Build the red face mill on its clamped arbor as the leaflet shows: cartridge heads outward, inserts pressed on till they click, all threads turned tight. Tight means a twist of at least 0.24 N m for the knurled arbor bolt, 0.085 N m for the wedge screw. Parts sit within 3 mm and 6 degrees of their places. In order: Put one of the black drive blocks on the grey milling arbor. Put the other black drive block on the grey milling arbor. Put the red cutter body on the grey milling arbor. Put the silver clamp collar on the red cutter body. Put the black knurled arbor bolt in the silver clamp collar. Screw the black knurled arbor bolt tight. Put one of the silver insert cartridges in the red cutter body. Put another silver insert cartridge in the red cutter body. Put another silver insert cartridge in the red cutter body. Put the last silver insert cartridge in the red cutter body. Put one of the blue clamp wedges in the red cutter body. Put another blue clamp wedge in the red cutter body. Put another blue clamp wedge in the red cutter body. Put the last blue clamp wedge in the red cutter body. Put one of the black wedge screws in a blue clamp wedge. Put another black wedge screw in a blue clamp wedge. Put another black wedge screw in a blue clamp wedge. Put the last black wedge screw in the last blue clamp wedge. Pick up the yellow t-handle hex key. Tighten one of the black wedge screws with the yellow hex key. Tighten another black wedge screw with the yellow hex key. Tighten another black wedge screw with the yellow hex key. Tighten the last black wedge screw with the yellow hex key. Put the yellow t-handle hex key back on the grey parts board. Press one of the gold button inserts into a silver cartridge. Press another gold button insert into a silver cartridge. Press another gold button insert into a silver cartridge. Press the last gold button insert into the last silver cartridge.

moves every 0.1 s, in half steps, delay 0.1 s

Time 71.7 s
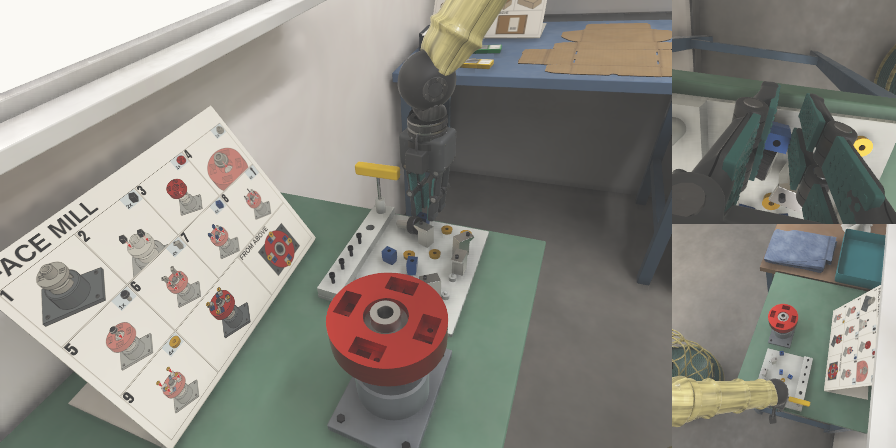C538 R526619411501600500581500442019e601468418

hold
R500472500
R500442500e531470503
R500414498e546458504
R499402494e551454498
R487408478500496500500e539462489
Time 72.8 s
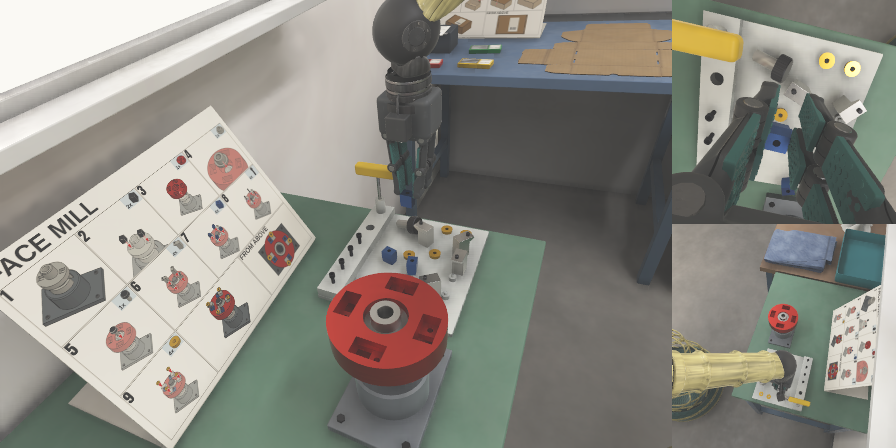C538 R514600393501600500587499451019e603462409

R447548414500484502500e436544455
R450550415500486502500e438546455
R450550419499486502500
R457548430499488502500
R474544457499492502500
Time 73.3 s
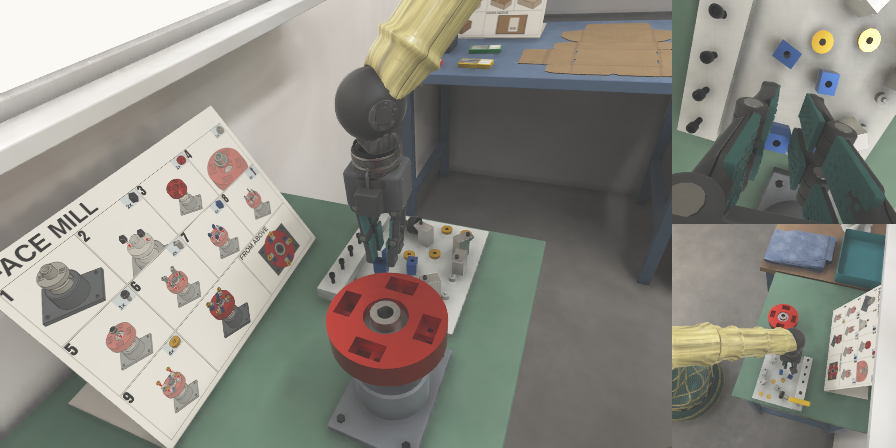C538 R500614370501600501593500464019e587474396

R490538482
R499522496
R500506502500500500500
hold
hold
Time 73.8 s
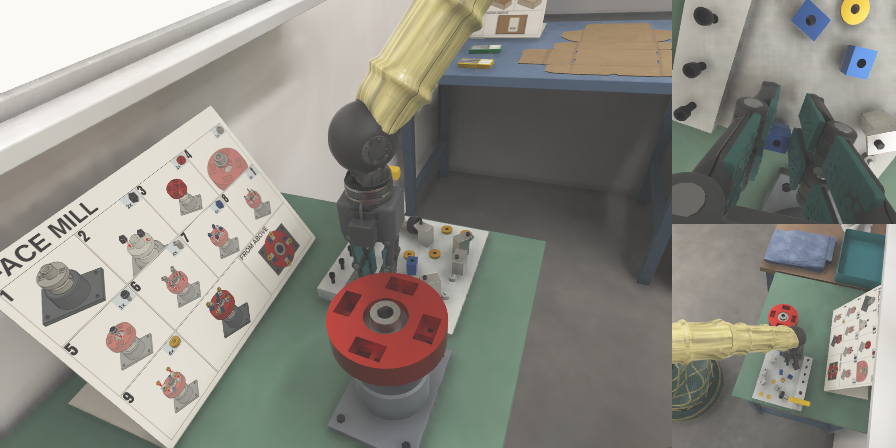C538 R500618369500600500594500465019e583478394

hold
hold
hold
R500498502
hold
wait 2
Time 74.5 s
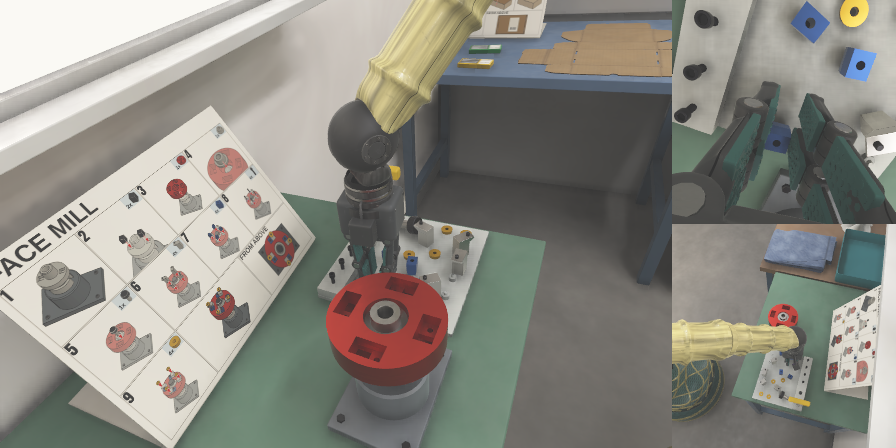C538 R500618369500600500594500465019e584478395

hold
R500502500
R500504500
R500506500
R500508500
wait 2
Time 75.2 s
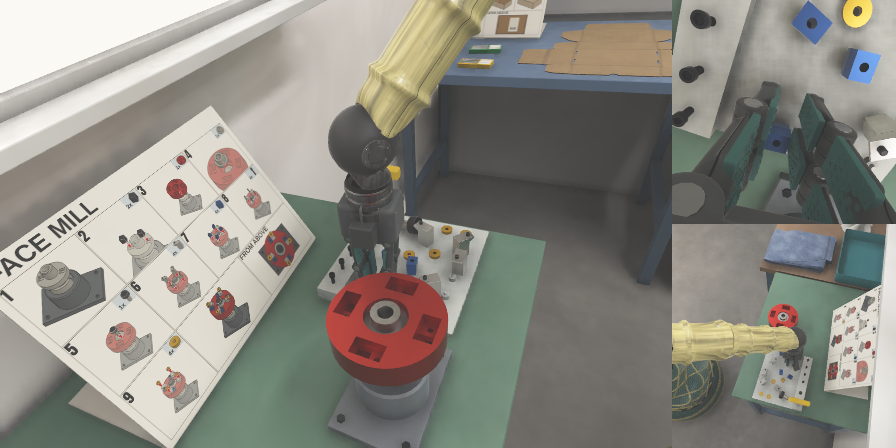C538 R500620369500600500594500465019e583478395

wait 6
R502500500500500500510
R502500500500500500507
hold
hold
hold
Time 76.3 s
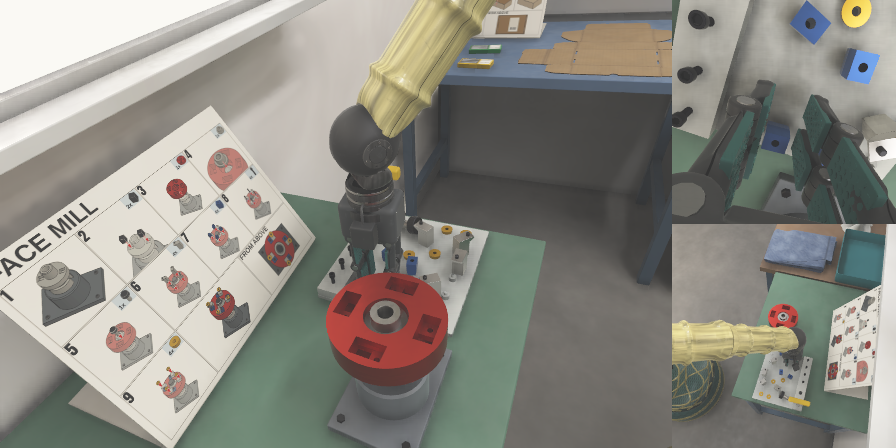C538 R500620369500600500594500465026e583478395

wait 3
R500498498
hold
R500500498
hold
hold
R502464501500498500500
R506434509500490500500
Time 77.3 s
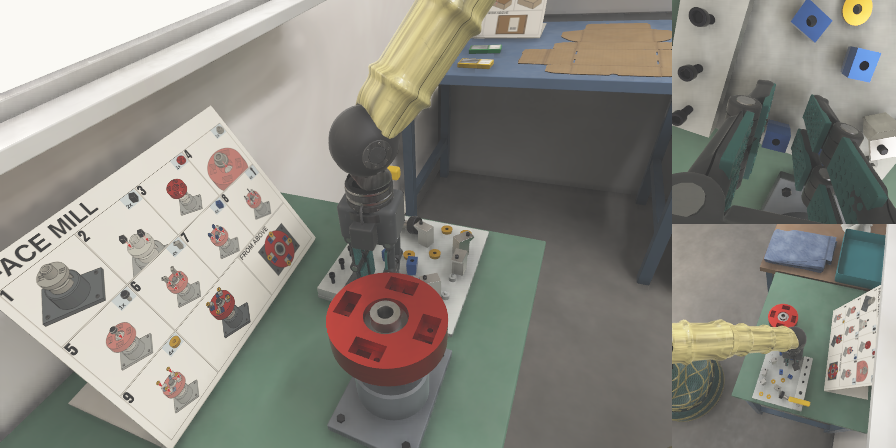C538 R500617369500600500594500465026e584477395

R525432535500460500500e546464555
R544458564500430500500e551480597
R550480581500416500500e554496617
R554494584500410498500e554510619
R555496580500410498500e557516614
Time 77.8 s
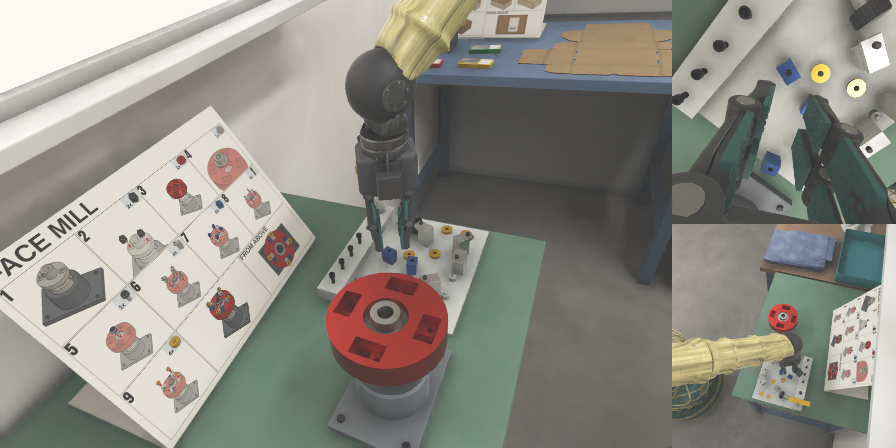C538 R509607384499600500598500518026e598472419

R550498575500418500500e555520602
R535516553502442500500e533522570
R519532528501468498500
R504526507
R500508500
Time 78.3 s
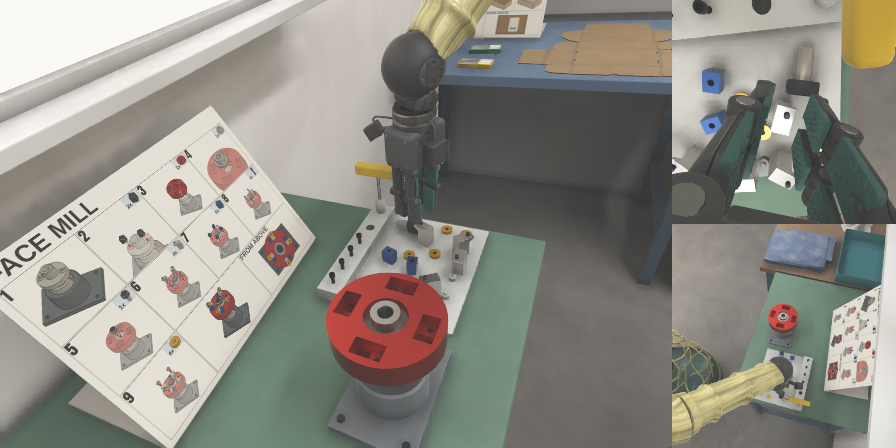C538 R519610398500600500574500567026e605478435

R502498500500500500500
hold
hold
hold
hold
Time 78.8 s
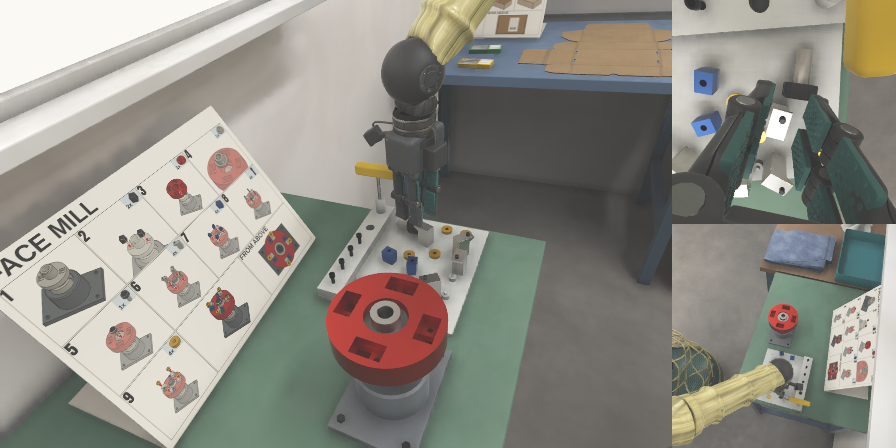C538 R519611398500600500574500567026e605478435

hold
R511488485
R522484472
R526504471
R522532479
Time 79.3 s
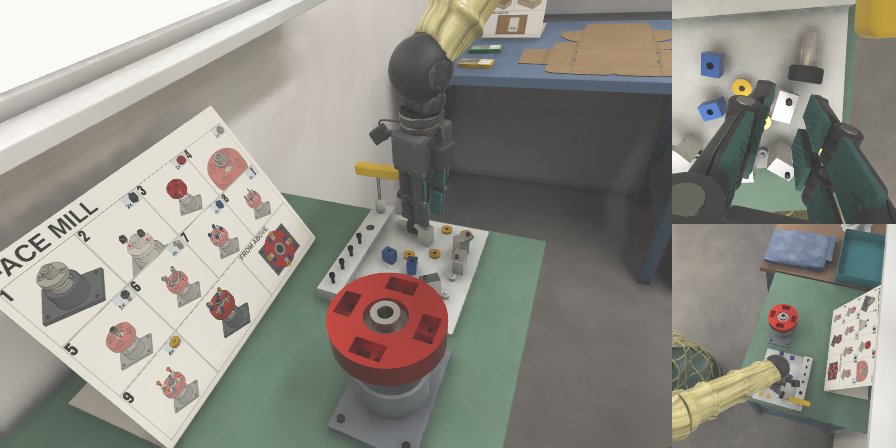C538 R523611393500600500574500567026e606474433

R510546489e480516494
R501540498e482520500
R501522498e490512500
hold
hold
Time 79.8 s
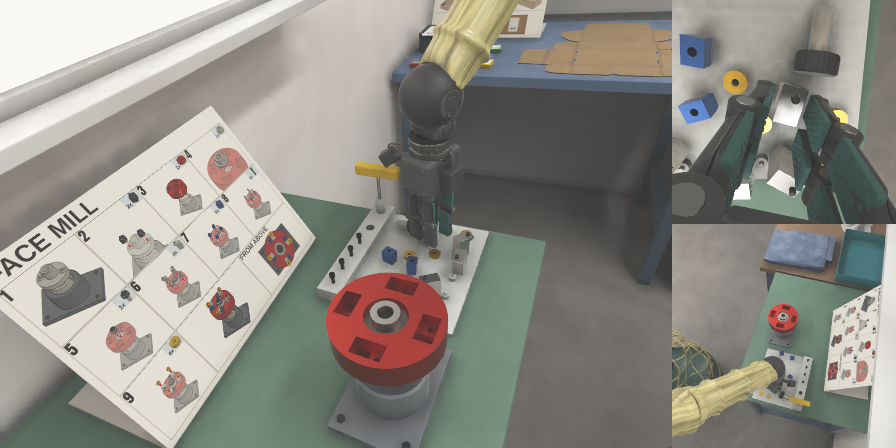C538 R524618393500600500574500567026e602477432

R500500500500500500474
hold
hold
hold
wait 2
R500476500
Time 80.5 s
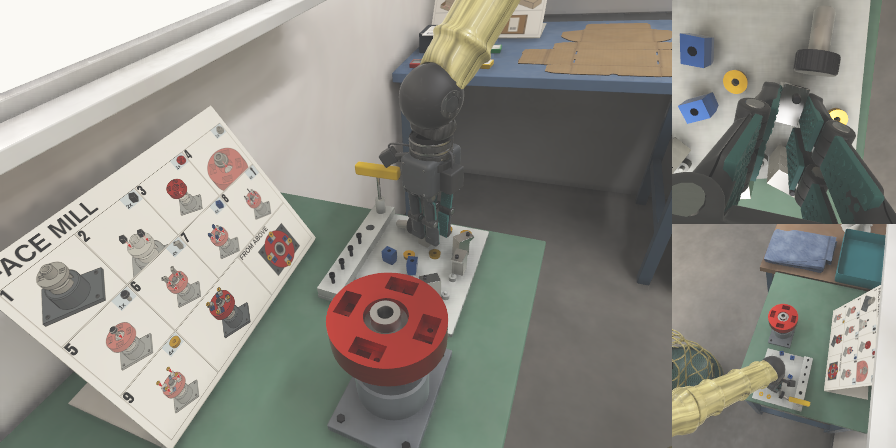C538 R524618393500600500574500567017e602478432

R498452499
R490430492500496500500e526474504
R477426483500492500500e516482500
R452456468500486500500e486502485
R429494453500480500500e451530472
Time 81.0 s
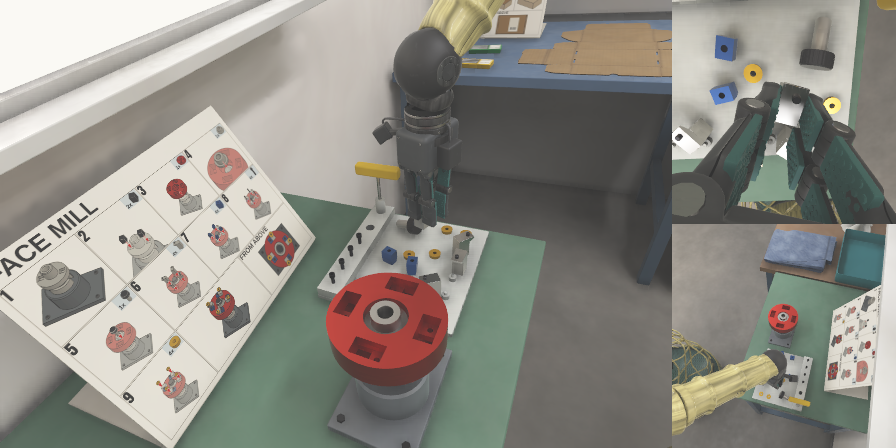C538 R520603390500600500571500571017e605473431

R418518447502476500500e434546464
R420526449500476500500e434550464
R439538459500480502500e444548470
R458548471500486502500
R478548485
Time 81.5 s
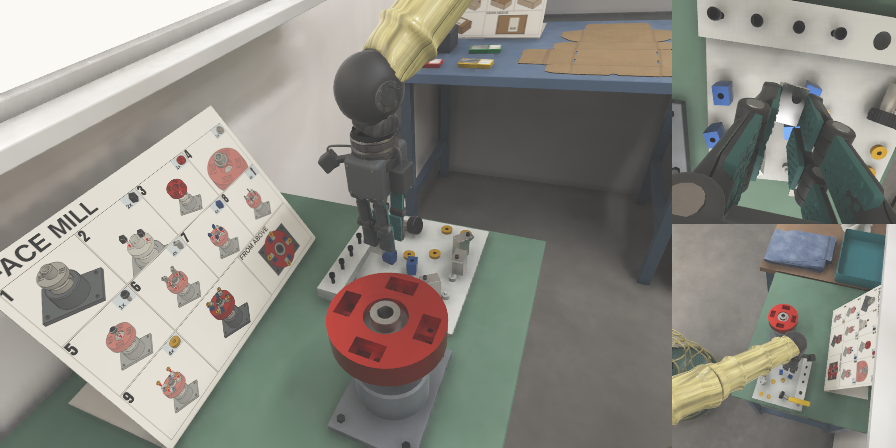C538 R501610377501600501555499583017e589486422

R492538494
R500518500
hold
hold
hold
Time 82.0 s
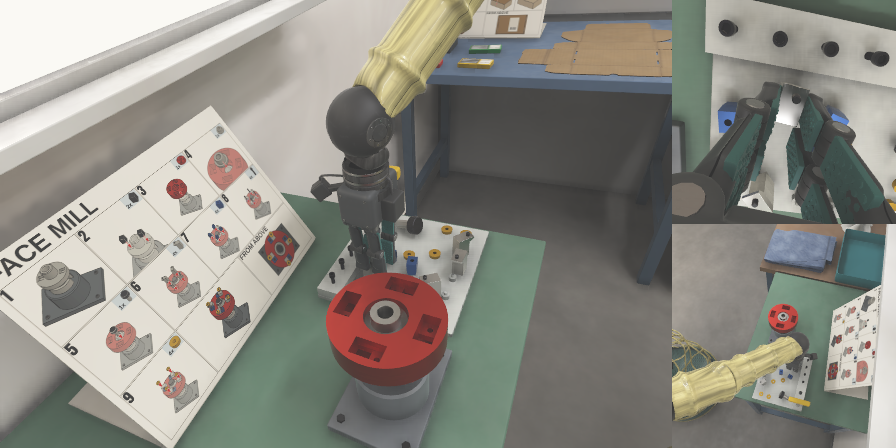C538 R499616376500600500554500584017e587489421

R500502500
hold
R500504500
R502508500
R502508500
hold
